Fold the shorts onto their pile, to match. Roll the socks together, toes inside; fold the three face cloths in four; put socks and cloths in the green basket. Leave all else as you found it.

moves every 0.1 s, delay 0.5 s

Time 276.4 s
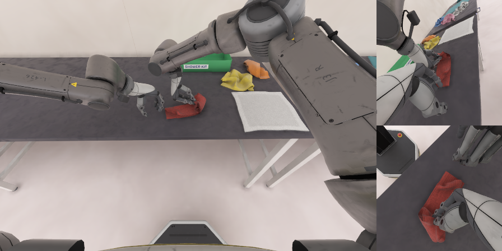C549 R503611379577562511439578490000t518546633i526556636m504554635r488551631e539524327 L461606355500600500426500433040t514477634i525421635m506421635r489421632e370528295 E500549

R495502496500495501500t505538478
R498500497t505538478
Rt505538478
Rt505538478
Rt505538478
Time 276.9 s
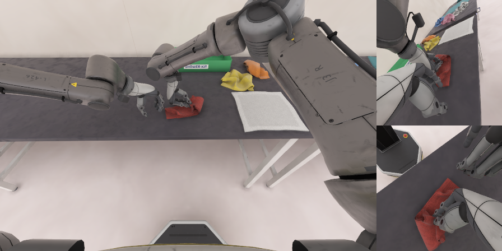C549 R499614378573566519437575482000t518546633i526556636m504553635r488551631e539524327 L461606355500600500426500433040t514477634i525421635m506421635r489421632e370528295 E500549

Rt505538478
R501499500t505538478
Rt505538478
Rt505538478
Rt505538478
Rt505538478
Rt505538478
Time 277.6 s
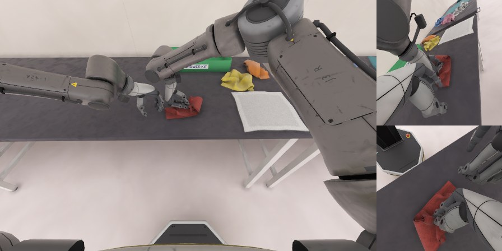C549 R496616377571567523437574479000t518546633i527556636m504553635r488551631e539524327 L461606355500600500426500433040t514477634i525421635m506421635r489421632e370528295 E500549

R501499499500500501500t505537478i492473486
R501499499500500502500t503525487i495483492m501495496r500506501
R500498498500500503500t499502497i498501498m502508499r500512501
R500497498499500503500t498487500i498514500m502514500r501515501
R501497499499500503500t497484502i497515500m502515501r501510500
R501498499499500503500t497482502i498514499m501511501r500509500
R500498499499500504500t499493501i499504499m500504501
R497497498499500505500t500499500i499500500
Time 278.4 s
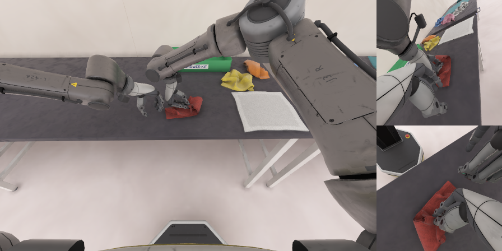C549 R496616377570568523435573479000t518546633i529555636m505554635r488554631e540524327 L461606355500600500426500433040t514477634i525421635m506421635r489421632e370528295 E500549

R495496497498500506500
R493496496498500506500t500502500
R493497496498500506500
R493497496498500506500
R494496496498500507500e505502501
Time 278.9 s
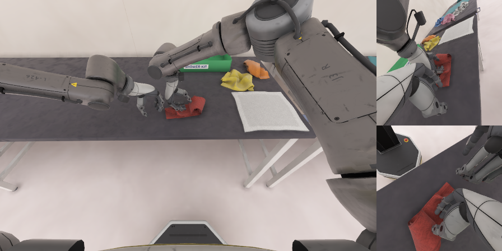C549 R496615377565573522431569477025t515529634i525572635m506571635r488570632e543524327 L461606355500600500426500433040t514477634i525421635m506421635r489421632e370528295 E500549

R497489497497500511500e514500502
R500482499495500514500e525500501
R503479500494500516500e529503502
R505481500495500516500e530505502
R509487501495499516500e532510502
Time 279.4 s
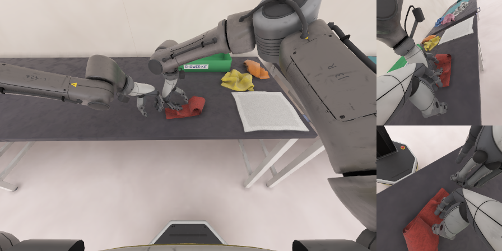C549 R491614375557580519424560475022t515532634i525570636m506570636r488571632e546524328 L461606355500600500426500433040t514477634i525421635m506421635r489421632e370528295 E500549

R513492503495498515500
R516495504494498515500
R517496504494498515500
R517496504495498515500
R516496504495498514500
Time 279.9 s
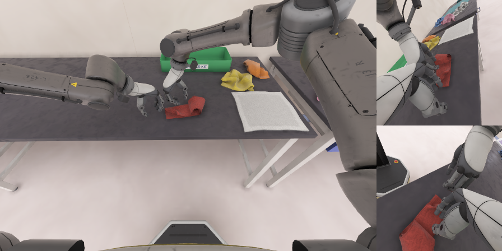C549 R490606375535593512412537471022t515532634i525570636m506570636r488571632e558523328 L461606355500600500426500433040t514477634i525421635m506421635r489421632e369528295 E500549

R516496504494497514500
R516496504494497514500e514522500
R516497504494498514500
R514497503495498513500
R509498502496499508500
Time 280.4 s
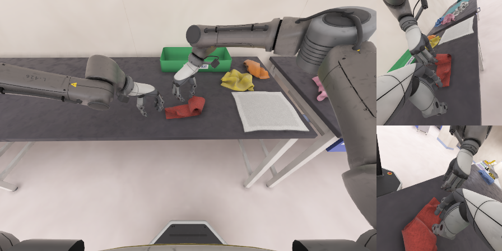C549 R496604377511599505407512465022t515532634i525570636m506570636r488571632e575532329 L461606355500600500426500433040t514477634i525421635m506421635r489421632e369528295 E500549

hold
hold
R500499498500500500500
R502499498500501501500t500498500i500502500m500502500r500502500
R506500498500505502500t499496500i500504500m500504500r500504500
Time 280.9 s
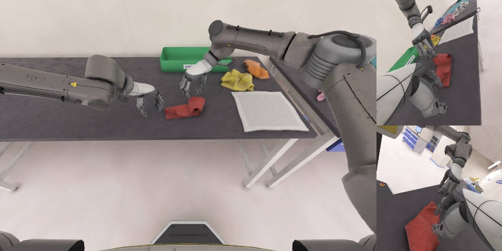C549 R503602379484599494410483461022t515532634i525570636m506570636r488571632e584542328 L461606355500600500426500433040t514477634i525421635m506421635r489421632e369527295 E500549

R510501497500509502500
R515503496500514504500i500502500
R516504496500517505500e532499487
R516507496499518506500e532498484
R514509496499518506500
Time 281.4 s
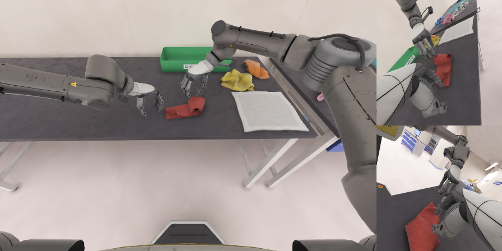C549 R504602379483598493409481462024t515531634i525571636m506571636r488571632e585543328 L461606355500600500426500433040t514477634i525421635m506421635r489421632e369527295 E500549

R512511496499519506500
R508511497500518506500
R505513497500516505500
R503514498500513504500
R502514499
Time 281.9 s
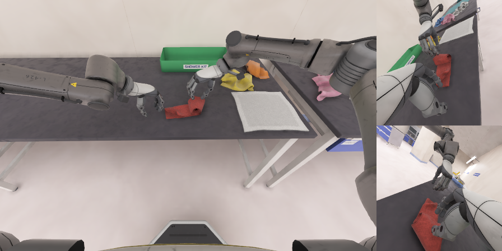C549 R510605378474597498404474488030t515528634i525574636m506574636r488574632e600542322 L461606355500600500426500433040t514477634i525421635m506421635r489421632e369528295 E500549

R500515499
R500513499
R500510499
hold
hold
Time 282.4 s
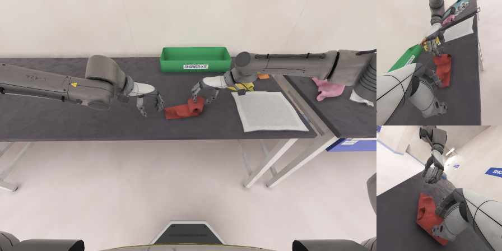C549 R513612378466594505407466515030t515528634i525574636m506574636r488574632e610543316 L461606356500600500426500433040t514477634i525421635m506421635r489421632e369528295 E500549

hold
R500500499
R500501499m500499500
hold
hold
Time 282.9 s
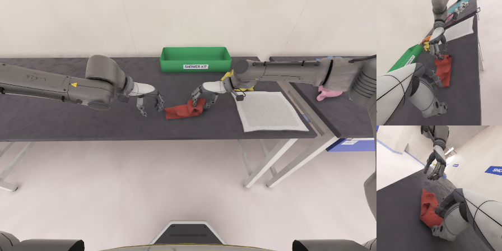C549 R513617378466594506407466515030t515528634i525574636m506574636r488575632e610547316 L461606356500600500426500433040t514477634i525421635m506421635r489421632e369528295 E500549

R500501499
hold
Rm501500499
R501500499
R501501499
Ri500499499
hold
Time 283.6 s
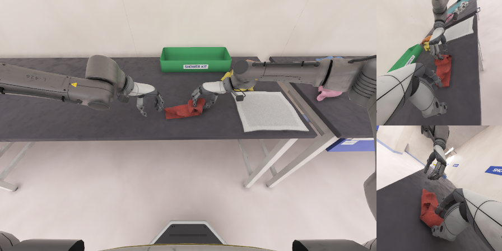C549 R513618378466594506407466515030t515528634i525574636m506574636r488575632e610547316 L461606356500600500426500433040t514477634i525421635m506421635r489421632e369528295 E500549

Rm499499500
Ri499499500
Rm499499501
hold
R500500499t500503500i500499500m500498500r500496499
R499500499t501505500i501496500m500495500r500494499
R498500499m500495500
R497500500t501504500m500495500r500495500
